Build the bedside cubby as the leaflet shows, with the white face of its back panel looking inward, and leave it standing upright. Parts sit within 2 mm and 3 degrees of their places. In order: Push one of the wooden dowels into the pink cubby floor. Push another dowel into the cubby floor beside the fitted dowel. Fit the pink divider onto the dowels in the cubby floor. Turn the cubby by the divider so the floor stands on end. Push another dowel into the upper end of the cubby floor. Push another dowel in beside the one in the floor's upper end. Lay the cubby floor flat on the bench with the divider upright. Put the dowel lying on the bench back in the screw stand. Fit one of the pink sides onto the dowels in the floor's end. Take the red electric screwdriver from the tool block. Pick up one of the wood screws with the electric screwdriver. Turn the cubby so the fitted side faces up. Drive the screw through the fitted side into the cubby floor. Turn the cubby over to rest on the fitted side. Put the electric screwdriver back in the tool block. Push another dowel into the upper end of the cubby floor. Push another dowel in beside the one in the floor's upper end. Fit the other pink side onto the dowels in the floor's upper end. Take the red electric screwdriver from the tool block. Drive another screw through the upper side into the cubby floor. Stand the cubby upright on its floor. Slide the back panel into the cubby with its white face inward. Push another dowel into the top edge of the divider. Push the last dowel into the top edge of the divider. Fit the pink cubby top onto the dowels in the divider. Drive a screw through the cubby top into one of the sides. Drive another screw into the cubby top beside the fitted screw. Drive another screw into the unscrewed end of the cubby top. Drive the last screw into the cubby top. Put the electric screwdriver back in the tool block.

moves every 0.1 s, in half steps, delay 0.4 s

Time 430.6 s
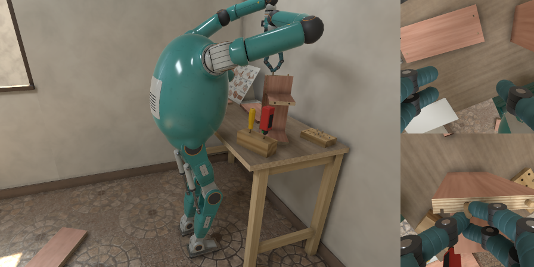C524 R591554569510599503599491487000t500494645i512509646m488502644e598506494 L593528618502600501482501402057t500538645i512463646m488463646e532493657

hold
R500504500
hold
R500504500
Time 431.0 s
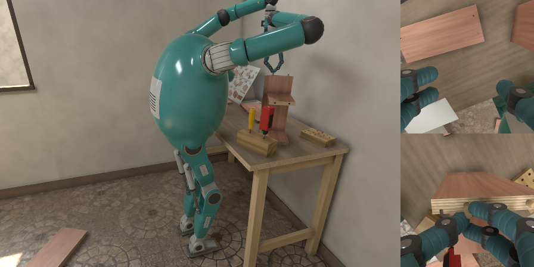C524 R591555569510599503599491487000t500494645i512509646m488502644e598506493 L593528618502600501482501402057t500538645i512463646m488463646e532493657

R500506500
hold
R500506500
hold
hold
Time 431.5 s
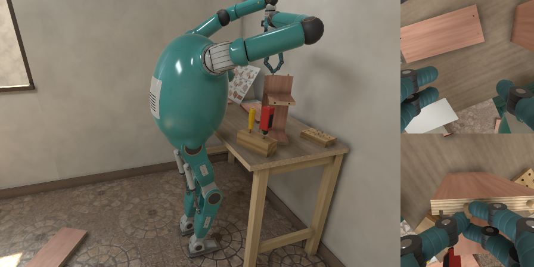C524 R591555569510599503599491486000t500494645i512509646m488502644e598506493 L593528618502600501482501402057t500538645i512463646m488463646e532493657

R500500500
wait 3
Rt500509496i500486494
Rt500504498i500494497m500498499
Rt500499500i500501500m500501500
Rt500498500i500502500m500502500
Rt500497500i500503500m500503500
Rt500496500i500503500m500504500
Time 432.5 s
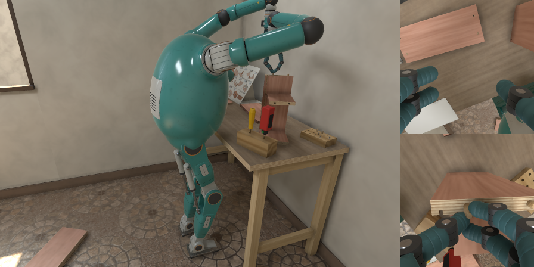C524 R591555569510599503599491487000t500492645i512512647m488503644e598506494 L593528618502600501482501402057t500538645i512463646m488463646e532493657

Rt500492500i500505500m500508501
Rt500494500i500503500m500508502
Ri500501500m500507502
hold
Rm500503501
hold
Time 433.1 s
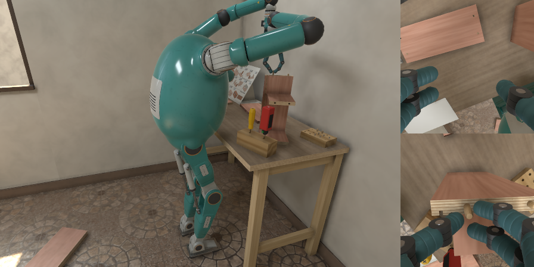C524 R591555569510599503599491487011t500485645i512516647m488511645e598506494 L593528618502600501482501402057t500538645i512463646m488463646e532493657

hold
R502486501499500502500
R504472502498500504500
R512478503499500508500
R518494503497500512500
